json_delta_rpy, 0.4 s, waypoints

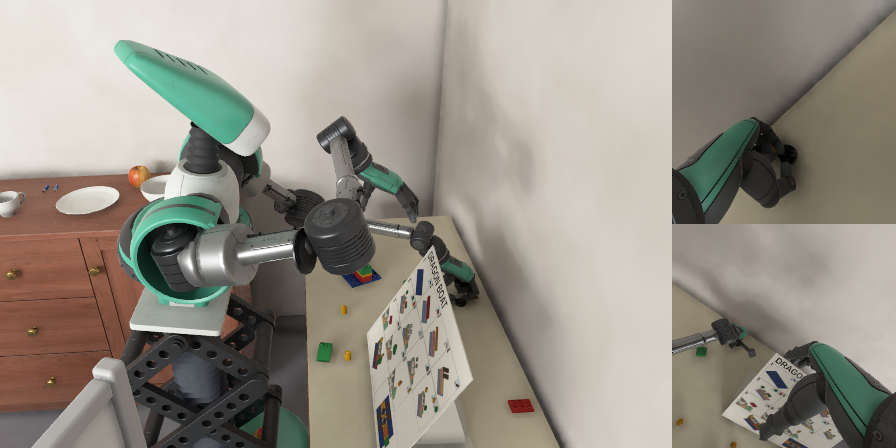R 428 40 1074, 0 0 -100, 100 0 0, 96, tips 15 -12 123, 21 106 124, 4 106 125, -13 107 122, -28 104 102. L 647 169 725, 1 0 -100, -99 11 -1, 4, tips 18 -33 107, 18 -61 108, 6 -43 75, -10 -40 67, -21 -39 60. Base. Camera 305 -1079 1700, 1 87 -50, 100 -2 -2

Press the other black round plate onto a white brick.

{"right": {"position": {"x": 0.5, "y": 0.4, "z": -0.1}}, "left": {"position": {"x": -28.0, "y": 25.4, "z": -4.5}, "rotation": {"roll": 0.1, "pitch": 0.7, "yaw": 0.1}, "thumb": {"thumb_x": 0.0, "thumb_y": 0.3, "thumb_z": -0.6}, "index": {"index_x": -0.2, "index_y": -0.8, "index_z": 1.3}, "middle": {"middle_x": -0.8, "middle_y": -0.1, "middle_z": -0.3}, "ring": {"ring_x": 0.2, "ring_y": -0.1, "ring_z": 0.3}, "little": {"little_x": 0.5, "little_y": 0.7, "little_z": -0.4}}}
